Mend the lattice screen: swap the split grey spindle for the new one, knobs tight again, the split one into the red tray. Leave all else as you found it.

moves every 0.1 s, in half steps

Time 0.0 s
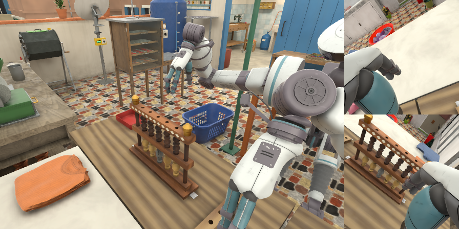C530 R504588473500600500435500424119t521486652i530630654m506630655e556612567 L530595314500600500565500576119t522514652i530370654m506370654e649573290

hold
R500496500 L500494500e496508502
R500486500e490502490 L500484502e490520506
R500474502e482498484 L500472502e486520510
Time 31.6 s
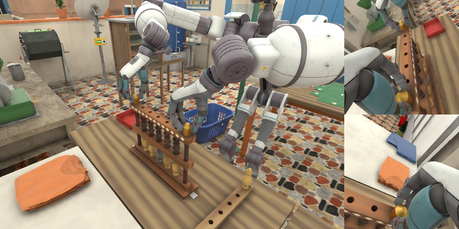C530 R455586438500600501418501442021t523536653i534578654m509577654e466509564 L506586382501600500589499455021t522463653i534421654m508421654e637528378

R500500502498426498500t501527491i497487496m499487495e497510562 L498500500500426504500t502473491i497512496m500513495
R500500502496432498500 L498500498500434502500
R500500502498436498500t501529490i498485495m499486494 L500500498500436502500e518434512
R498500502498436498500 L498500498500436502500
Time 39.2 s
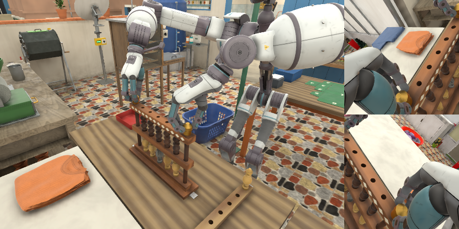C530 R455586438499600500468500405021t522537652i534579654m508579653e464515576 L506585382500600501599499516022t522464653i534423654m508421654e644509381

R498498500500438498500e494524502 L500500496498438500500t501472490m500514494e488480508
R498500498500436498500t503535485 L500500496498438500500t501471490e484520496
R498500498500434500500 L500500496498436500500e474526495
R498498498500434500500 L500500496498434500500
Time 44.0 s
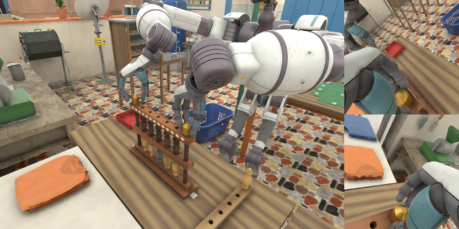C530 R455586438501600498401502516041t521527653i534588655m509589654e466511550 L506585381499600500532501405041t521473653i533412654m509411655e621535381

R500498500504604502500e526494393 L498498502500604496500e367498553
R502500500504598502500t500502500i500498500m500498500e534478399 L500500504500598496500t500498500i500501500m500502500
R502496500504570502500t500505500i500494500m500495500e530476427 L500496504498570498500t500494500i500504500m500506500
R502496500504540500500t500508500i500491500m500492500e521480458 L500496502498540498500t500491500i500507500m500509500
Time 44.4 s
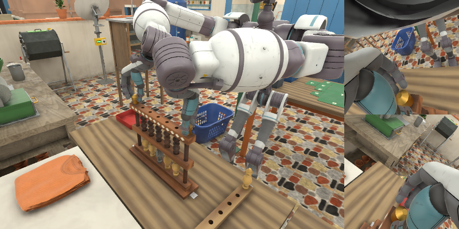C530 R455586438500600499428501569035t521530653i534585655m509585654e472508531 L505585382499600501473500404034t521469653i534415654m509415655e599535391

R502500500502518500500i500494500m500490500 L502498500498518496500t500490500i500510500m500505500
Rt500498500i500494500m500495500 Lt500496500i500504500m500506500
Rt500501500i500498500m500499500 Lt500502500i500504501m500501500
Rt501514497i499494498m500496498 Lt501490497i499503499m500505498
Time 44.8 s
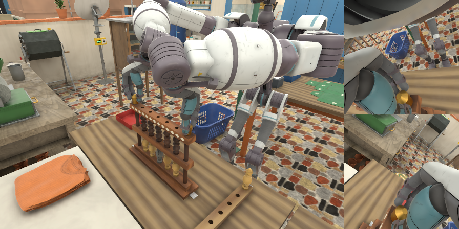C530 R455586438500600500431500573027t521531654i534578655m509579654e473507529 L506585382500600500468500405026t522467654i534421655m509419655e596534393

Rt503532490i498487495m500488494 Lt502473491i498511496m499512494
R500500500500490500500t505545481i497481492m499481491e504484504 L500500500500490500500t504459483i497518493m499519491
R498498502500452500500t505543482i497481493e499470532 L500500500500452500500t505458483i498519493m499519491
R498498502500416500500t505543482i497480493m499481492 L500500502500416500500t505458482i498520493m499520491
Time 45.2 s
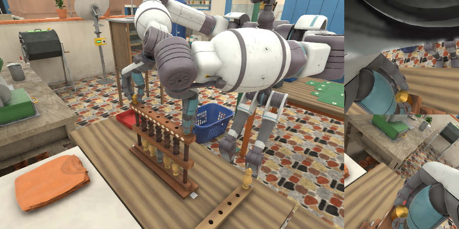C530 R455586437500600500416500555021t521535653i534576654m509577653e473504531 L506585382501600500491500400021t521463653i534422654m509421654e600535390

R500498504500398500500 L502500502500398502500e619500445
R498498504498394498500t505539484i496482493m499482492 L500500500500394502500t505460483i496518493
R498498504498394498500t505535487i496484494m498484493 L500500500500394502500t505463485i496517494m499518492e629486459
R500500504498396500500t504531489i497487495m498486494 L500500500500396504500t504466486i497516494m499517493
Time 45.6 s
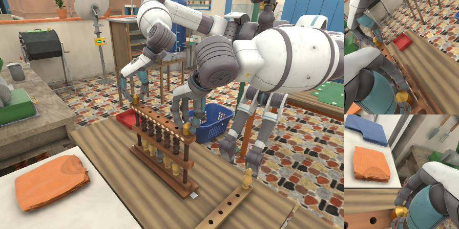C530 R455585438500600501400500491021t522535653i534577654m509577654e468504552 L506585382502600499555498417021t522463653i534422654m508421654e624533380

R500498504498404500500t502528491i498487496m499488495 L498500500500406504500t503468488i498515495m500516494e600464482
R498498504498414498500t502525492i497487496m500489496 L498500498500414504500t503469489m500515494
R498500502498422498500t501523493i497487496 L498500498500422504500t503470489i497514495m500514494e558446497
R498498502498428498500t501523493m500490496e493532558 L500500500500430504500t502471490
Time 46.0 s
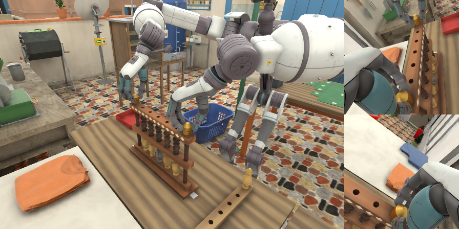C530 R455585438499600501431500428022t523536653i534578654m508578654e465510569 L506585382501600500596499473021t522463653i534422654m509421654e641524378

R498498502498434498500 L498500498500436502500i497513496m499513495
R498498502498436498500t501525492i498486495m500489495e497518536 L498500498500438502500t502472490
R498498502498436498500 L498500498500438500500e500426520
R498498502498438498500t501527491i497485495m500488495 L498500498498438500500t502471490
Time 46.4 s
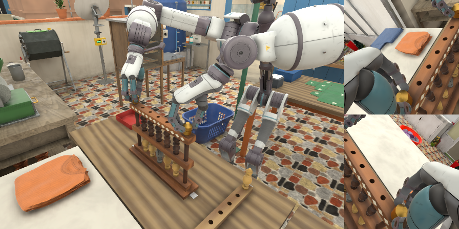C530 R455585438499600500471500404022t522536653i535578654m508578654e465515576 L506585382500600501598499519022t522463653i534422654m509421654e644510380

R498498502500438498500t501528491m500487495e494526504 L498500498498438500500e490472510
R498498502500436498500m500487494 L500500498498438500500t502470489e488518496
R500498500500436498500i497484495 L500500496498436500500e478530493
R498498500500436498500t501527491 L498500496498434500500
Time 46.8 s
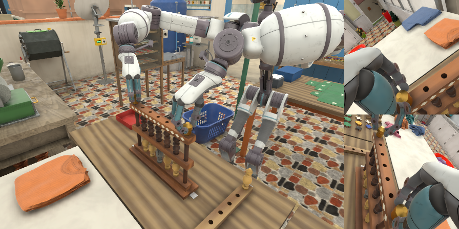C530 R455585438500600500517500402022t522536653i534578654m509578654e463521575 L506585382500600501579500561022t522463653i534422654m509421654e641509381

R498498500500430500500e493534462 L498500496498428498500
R498498500500422500500 L498500496500422498500
R498498500502414500500t502526491i497485495m499487495e498530426 L500500496500416498500e421476526
R498498500502406500500 L500500496498406498500
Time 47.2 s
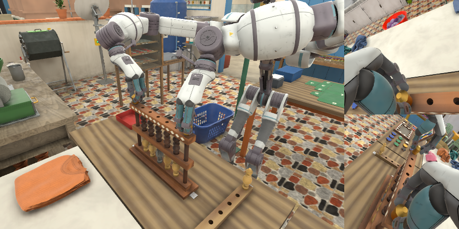C530 R455585438499600499570500428022t521536653i534578654m508578654e462529564 L506585382499600501531499595022t522463653i534422654m508421654e629506385

R498498500502398500500e509516390 L500500496498398496500e395488538
R498498500502396500500 L500498496498394496500
R498498498502394500500e523500376 L502498496498394496500e397510540
R498498498504394502500 L502500496500394496500e401508546
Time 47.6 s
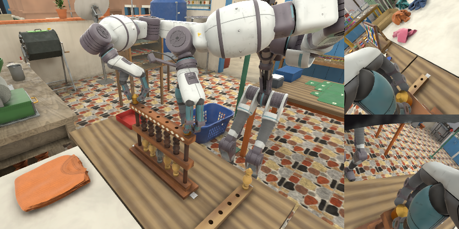C530 R455585438501600498599499488022t521536653i534578654m508578654e464532541 L505585382499600501465499594022t521464653i534422654m508421654e608506392

R500498498504402502500t502518495i498489497m500490497 L502498496500402496500t502479494i498509497m500509497e409498550
R500498500504430502500t500505499i500497499m500497499 L502498498500430496500t501494498i500502499m500503499
R500498500502460502500t500499500i500501500m500501500 L502498498500460498500t501500500i500499500m500499500
R500498500502482502500 L502498500500482498500t501500500
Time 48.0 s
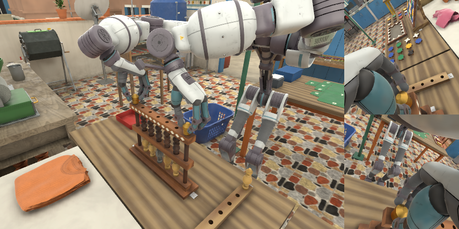C530 R455585438501600499591499541025t521534653i534579655m508580654e468531526 L506585382499600500421499562026t520467653i534422654m508420654e595507399

Ri499501500m500501500 Lt501499500i500498500m500499500
Rt500500499 Lt501499499i500498500m500499500
Rt500497500i500503500m500503500 Lt501501499i500496500m500497500
R500500500t500493500i500508500m500508500 Lt501505500i500493501m500493500
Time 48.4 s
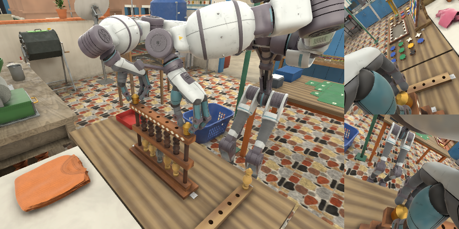C530 R455585438501600500591499542029t521532653i534582655m508582655e469531525 L506585382500600500421500561030t521469653i534418654m508418654e594507400

Ri500509499m501510499 L502500500t501506500i500493500m500493500
R500500500500520502500i500505500m501505500 L502500500500520500500i500495500e514486496
R500502500500560502500t500499500 L500500500500560500500t500501500
R500500502498592500500e472502587 L500498502500592500500e571466474
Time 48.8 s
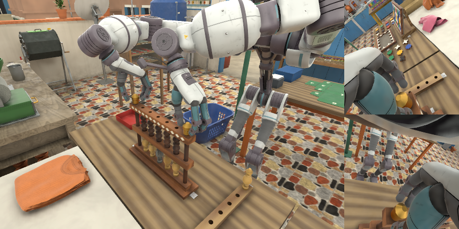C530 R455586438499600501599501514041t521527653i534589655m509589654e467532529 L505585381501600500441500581041t521473653i534412654m508412654e598505398

R500498504498604498500 L502498504500602500500
R502494504498606498500e473496619 L502498504502604502500m501500500e597478462
R502498502498606500500 L502500500502606502500
R500498500496604500500e487484620 L502500498502604502500e607502460
